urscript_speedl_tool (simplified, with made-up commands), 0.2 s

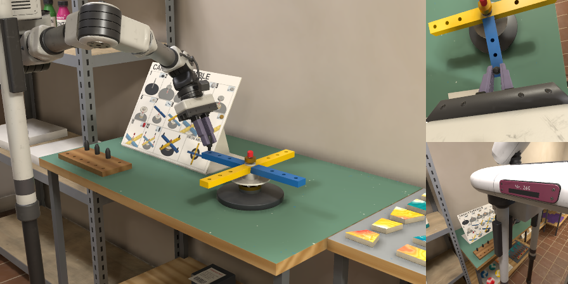R -19 475 1591, 35 87 -35, -70 0 -71, 15. Base. Camera 603, 0 29 96, 100 2 0

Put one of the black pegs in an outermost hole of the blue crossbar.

speedl(in_tool([-0.020, 0.001, 0.040, 0.00, 0.00, 0.00]), a=5)
rq_move(239)
set_base([0.000, 0.000, 0.00])
